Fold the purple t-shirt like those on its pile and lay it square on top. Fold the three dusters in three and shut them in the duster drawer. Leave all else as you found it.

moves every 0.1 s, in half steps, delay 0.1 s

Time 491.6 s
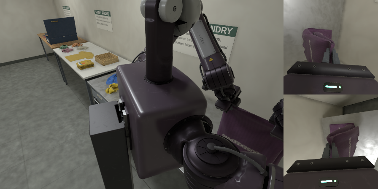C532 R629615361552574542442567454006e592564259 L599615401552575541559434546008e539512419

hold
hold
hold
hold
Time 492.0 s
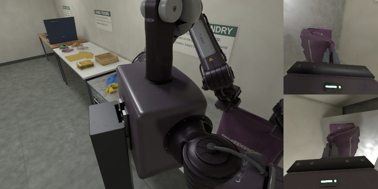C532 R629615361552574542442567454006e592564259 L599615401552575541559434546008e539512419

hold
hold
hold
hold
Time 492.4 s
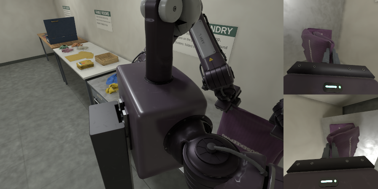C532 R629615361552574542442567454006e592564259 L599615401552575541559434546008e539512419

hold
hold
hold
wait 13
R499516504 L497516503
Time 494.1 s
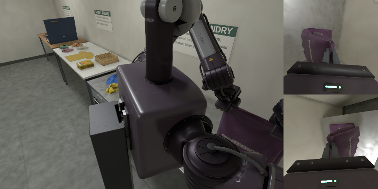C532 R629615361552574542442567454006e592564259 L599615401552575541559434546008e539512419

R500536506 L498536506
R502544507 L502544507
R503542508 L502542507
R501540508 L499540507
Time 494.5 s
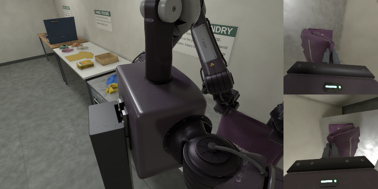C532 R629622362552575542442567454006e593567259 L599622402552575541559434546008e543515418

R499540507 L499540507500500497500
R499540507 L499540507e527524487
R502540507500502500500 L500540506e525524487
R506538511 L505538510e524524494
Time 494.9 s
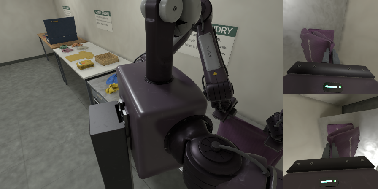C532 R631631364552574542442567454006e593571260 L600631403553574541558433546008e549520415

R512534513 L510534513499500502500e521524503
R511532515499500502500 L512532513e521524510
R511530515 L512532513499500502500e521532521
R512530513499500502500 L511532515499500502500e522540535
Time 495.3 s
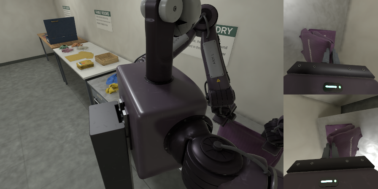C532 R633640366552575541441566454006e595575263 L603639405552575541559434546008e554525415

R511532512 L510532513499502502500e523544541
R512532513499500502500 L510532513499502502500e520546541
R511528512 L511530512499500502500e517546538
R503516508 L506518508
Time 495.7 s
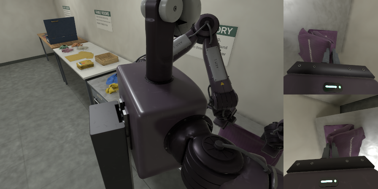C532 R637648369551576540440564453006e597578267 L606648408551576540560435547008e560537424

hold
R497498500
hold
hold
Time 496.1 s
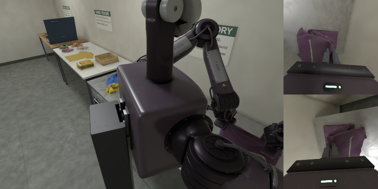C532 R638649370551576540440565453006e597579267 L607649409551577540560436547008e560538425

R497498500
R499498502
R508500509 L508502509e500512518
R520506520499502502500 L520506520499500502500e500526540
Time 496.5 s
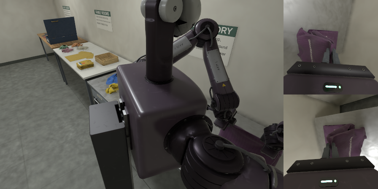C532 R638649370551576540440564453006e597579267 L607649409551577540560436547008e560538425

R527510526 L527510526e498534551
R529510530497500500500 L531512532e496536547
R529510528 L529510530e496536541
R529508525499500502500 L529508525497500500500e494536540
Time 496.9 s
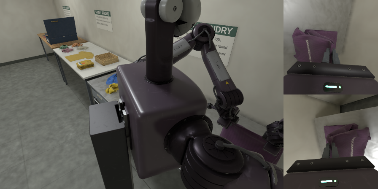C532 R644652374550577539439563452006e599580274 L613652414550577539561437548008e560544434

R524512521 L524514521e496542539
R520518517 L521518518e498542530
R517522517 L518522518e499546526
R518522516 L517524517e498546524
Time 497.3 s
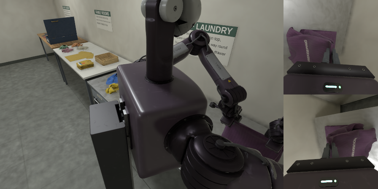C532 R650655379549578538439562452006e601581280 L620655419549578538561438549008e559552442

R520522517500502500500 L517524517e498538517
R520522517 L518522516499500502500e500522506
R517522517500500500500 L518522516e500524506
R515522516 L518522516e498536511
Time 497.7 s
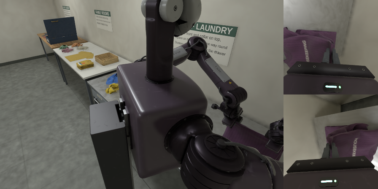C532 R655661383549578538438562452006e602584286 L624661423549579538561438549008e559559445

R518522516500500500500 L517522517e497532510
R518524516499500502500 L517524517
R520524517 L520524517
R520526517 L520526517
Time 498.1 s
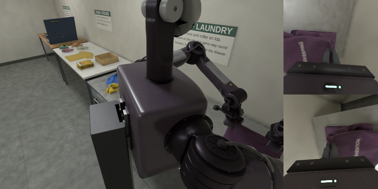C532 R660666387548579538438561451006e602586292 L629666426549579538562438549008e558566447

R521526518 L521526518
R521526518 L521528518e503536503
R521526518 L521526518e500538503
R521526518 L520528523
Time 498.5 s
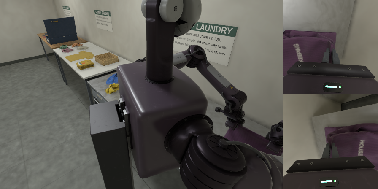C532 R665673391548579537438561451006e602590300 L635673430549579538562438549008e559571447

R520528520 L520528520500502500500
R521526518 L521526518
R523526517 L523526517
R521526515 L523526517e502536491
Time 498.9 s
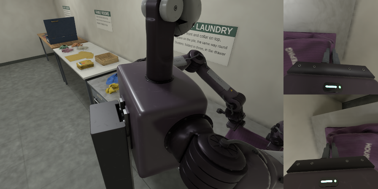C532 R671679396548579537438561451006e600594310 L640679435549579538562438549008e559576446

R514518512 L514518512500500500500e500534494
hold
hold
L497496497
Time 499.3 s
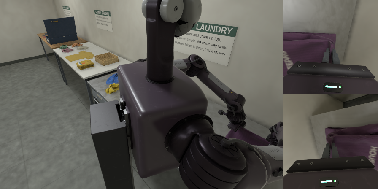C532 R674684399548579537438561451006e597597318 L644684438548579538562439549008e559581445

hold
hold
R497498497
R497496495 L497498497
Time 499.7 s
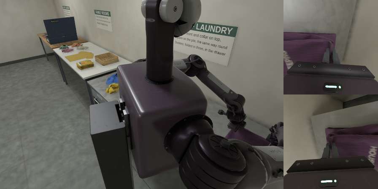C532 R674683398548579538438561451006e597597318 L643683438549579538562439549008e559581445

hold
R497496495 L498498496
hold
hold
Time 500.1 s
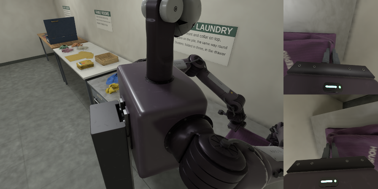C532 R674683398548579537438561451006e597597317 L644683437549579538562439549008e560581445

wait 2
L496498499
R495496496
R492496493 L495496496 B501500501
R494496492 L494496495 B502501501
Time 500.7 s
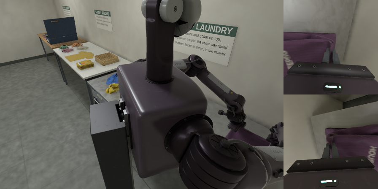C532 R674683398548579538438561451006e598596316 L643683437548579538562439549008e559581445

R492498491 L494498492 B504501501
R491498489500502500500 L494500492 B504501501
R492498488 L492500491 B505501502
R488498487 L489498488500502500500 B506501502
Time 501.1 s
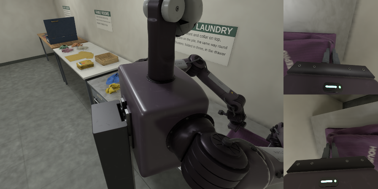C532 R674683398549579537438561451006e599596315 L643684437548579538562439549008e560581446

R486498485 L488496487 B507501503
R486498483500502500500 L488496487 B507501503
R484498481e503494487 L487498484 B508502503
R484498481500502500500 L486498483500502500500 B509502503
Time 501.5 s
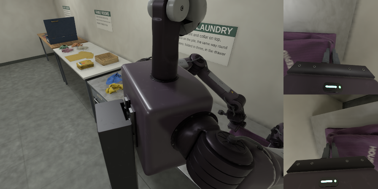C532 R674683398549579537438561451006e603596313 L643683437548579538562439549008e562581448

R483498480 L484500481 B510502504
R481498479500502500500 L483500483500502500500 B511502504
R481498476 L483498480 B512502504
R480498475500502500500 L481498479500502500500 B512502504
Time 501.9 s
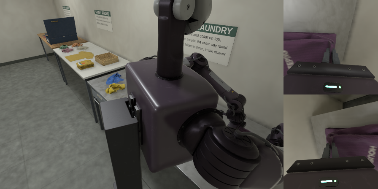C532 R674683398549579537438561451006e609595310 L643684437548579537562439549008e564581451

R478498473 L483498477 B513502505
R478498473500502500500 L480498475500502500500 B513503505
R477498475 L478498476 B514503505
R475498473500502500500 L478498476500502500500 B514503506
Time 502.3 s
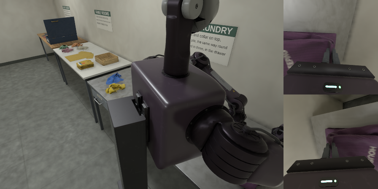C532 R674683397549579537438561451006e615594307 L643683437548579537562439549008e568581455

R477498472500504500500 L478498476502504501500e507498492 B515503506
R475500471 L478498473 B515503506
R474500469500502500500 L479498472500502500500 B516503506
R475498468e499494473 L477500472500502500500 B516503506
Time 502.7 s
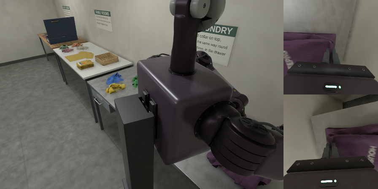C532 R674683398549579537438561451006e621594305 L643683437548579538562439549008e572581459

R474498469500502500500e500492476 L477498472 B516503506
R474498469500504500500 L477498472500502500500 B516503506
R474498469 L475498473500504500500 B517503506
R472498468500502500500 L474498472 B517503506
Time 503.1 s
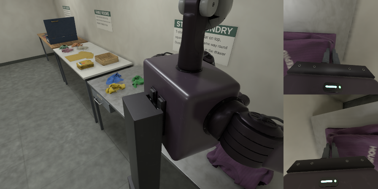C532 R674683398549579537438561451006e630592304 L643683437548579538562439549008e578582464

R474500469500502500500 L477498472500502500500 B517503506
R474500469500504500500 L476500469500502500500 B517503506
R472498468 L475500471 B517503506
R472498468500502500500 L477498472500504500500e506504490 B516504507
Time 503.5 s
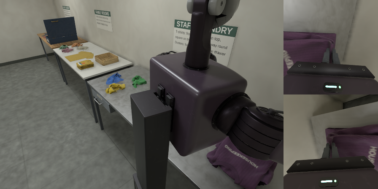C532 R674683398549579537438561451006e634592303 L644684437548579538562439549008e582584467

R472498468500502500500 L477498472e509500487 B516504507
R472498471500502500500 L475498473 B516503506
R474498472500502500500 L475498473500502500500 B517503506
R475500471500504500500 L477500472 B516503506
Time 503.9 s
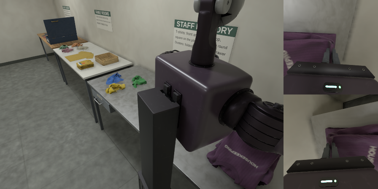C532 R674683398549579538438561451006e640591302 L643683438548579538562439549008e587585470

R478500470 L478500473502502501500 B515503505
R475498471500502500500e496492480 L478498476501502498500 B515503505
R474498472500502500500 L477496475501504498500 B515503506
R476498476500502500500 L478498476 B514502506
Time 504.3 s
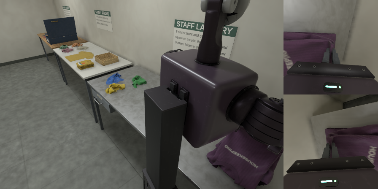C532 R674683398549579538438562451006e645591302 L644683438548579538562438549008e593587472

R478500476500502500500 L481500479 B514502505
R480498475500502500500 L481500479500502500500 B513503505
R480498477500502500500 L481498479 B512503505
R479498479 L480498480500502500500 B512502504
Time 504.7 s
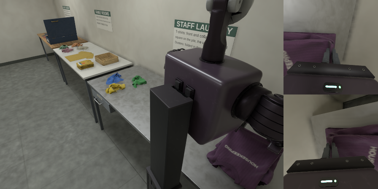C532 R675683398548579538438561451006e650590303 L644683438548579538562439549008e597590474

R480498480500502500500 L482498482 B511502504
R484498481 L486498483500502500500 B510502504
R483498483500502500500 L485498484 B510502504
R483500483 L485498487 B509502503
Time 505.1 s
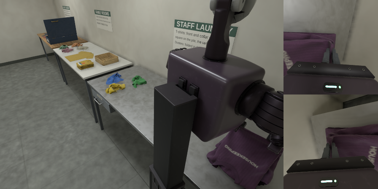C532 R675683398548579538438561451006e653589303 L644683438548579538562439549008e601592475

R485500487 L486498488500502500500e506498490 B508501503
R486498488 L486498488 B507501503
R488498487500502500500 L489498488 B506501502
R489498491 L489500491 B505501501
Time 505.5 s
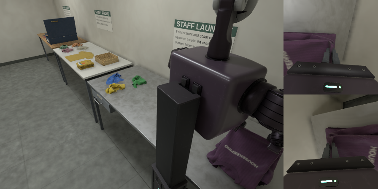C532 R675683398548579538438561451006e655589303 L644683438548579538562439549008e605593476

R490498494 L490498494 B505501502
R492500493 L491498495 B504501502
R494500495 L495498496 B503501501
hold
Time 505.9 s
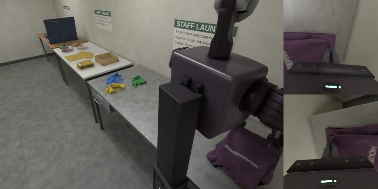C532 R675683399548579538438561451006e656589304 L644683438548579538562439549008e606593476

L496498499
hold
hold
R497498500
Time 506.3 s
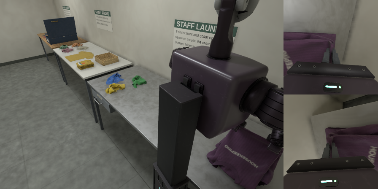C532 R674683398548579538438561451006e656589304 L644683438548579538562439549008e606594476

hold
hold
hold
hold
R508510509495500506500 L506510508495500506500e497484516
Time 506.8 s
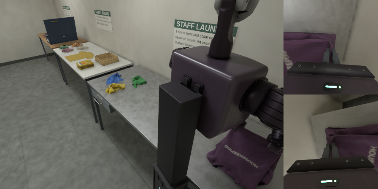C532 R675683398548579538438561451006e656589304 L644683438548579538562439549008e606594476

R517522517488500514500 L517522517488500514500e488476532
R521526521486500517500 L520526523486502517500
R520524523486502517500 L520524523486502517500
R520522520487502515500 L520522520486500517500
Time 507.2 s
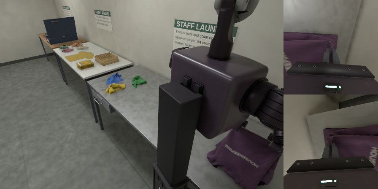C532 R678687401541585533434553447006e660590310 L647687441541585533566447553008e604590481

R518522518487500515500 L521522518487500515500
R520522517488500516500 L520522517487502515500
R521522518486502517500 L518522518487502515500
R521524521486502517500 L520522520486500517500
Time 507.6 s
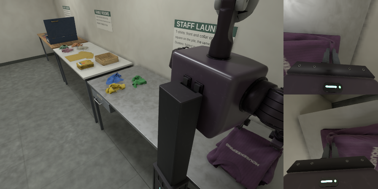C532 R683693405530592524428539443006e663593321 L652693445530592524573461557008e601590485

R519524521487500515500 L520524520486500517500
R520522520488500514500 L521522521488500514500
R523520520488500514500 L521520521490500512500
R523520520490500512500 L521520521490500512500
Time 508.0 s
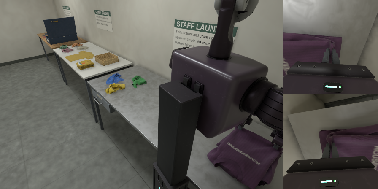C532 R688698410519597515423524440006e665595334 L658698449519597515577476560008e601591485

R523520520490500512500 L521522521488500514500
R521520521490500512500 L521522521488500514500
R523520522490500512500 L524520521490500512500
R523520520490500512500 L521520521491500513500
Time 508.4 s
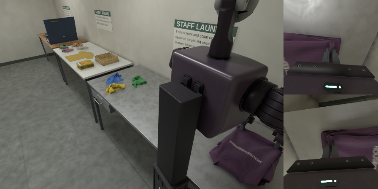C532 R694703414508599507421511439006e664598349 L663703453508599506578490561008e603594481

R521518518490500512500 L520518520492500512500
R512508510e471504583 L512510513495500506500
Re487498536
R500496497
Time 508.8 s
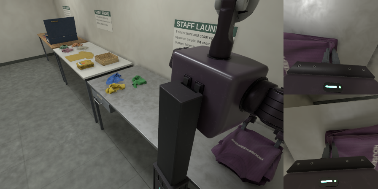C532 R698707418500600500421500438007e658599368 L668708458500600500579500561008e607597472

hold
hold
hold
hold
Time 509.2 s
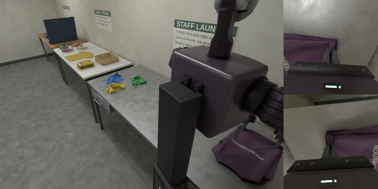C532 R699707418500600500421500439006e658599368 L668707457500600500579500562008e607597472

L496498502
hold
hold
hold
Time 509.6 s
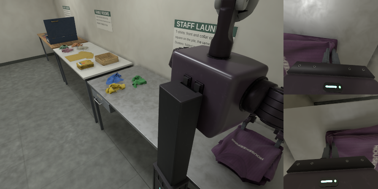C532 R699707418500600500421500439006e658599368 L668707458500600500579500562008e606597472

R500498500500500500527 L500498503500500500525
R503498503 L505498504
R503498503 L505498504
R503498503 L503498505
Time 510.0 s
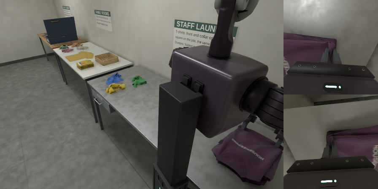C532 R700707419500600500421500439007e657600369 L669707458500600500579500562021e607598471

R503500503 L503498505
R502498504500500500522 L503496503498500499505
R503488503 L506488505
R505480507e477502539 L508480509500500500500
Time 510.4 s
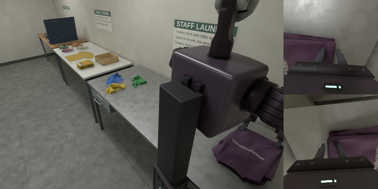C532 R702707420500600500421500439038e655601374 L671707459500600500579500562038e607598469

R505476507e472504545 L509476511
R505474504e476502537 L506476511
R492474493497502500500e511486494 L497472503
R485464490498500499500e543476450 L490466494
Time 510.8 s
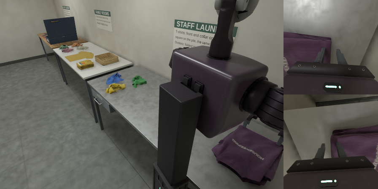C532 R704703422500600500421500439038e651601381 L673702462500600500579500561038e609596469

R485454487e545476438 L487462491
R485450484 L484456488
R477448483 L479448485e495466527
R466440476 L467440477
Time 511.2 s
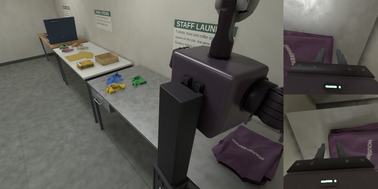C532 R702694420500600499421500439038e660595367 L671694459500600500579500562038e607591476

R455432466 L456434468
R452428464 L452432464
R452430464e517454446 L452430464
R453432462e517434456 L453430465e490454518
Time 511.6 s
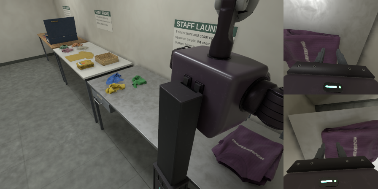C532 R692677412501600500421501439038e667585347 L661677452500600500579500562038e602580487

R452432464e510426458 L455432466e497432510
R452432464e504424461 L453432465e496430505
R452432464e501422469 L452432464e494430500
R452430464e495420469 L453432462e494428495
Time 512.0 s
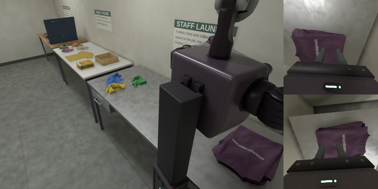C532 R683665406501600500421501439038e669573338 L653664445500600500579500562038e600569490

R452430464e488422468 L455430464e491438498
R453432462e485428469 L453430465e487440497
R459438468e484442470 L458438469e488442492
R473462482e490470484 L474464481
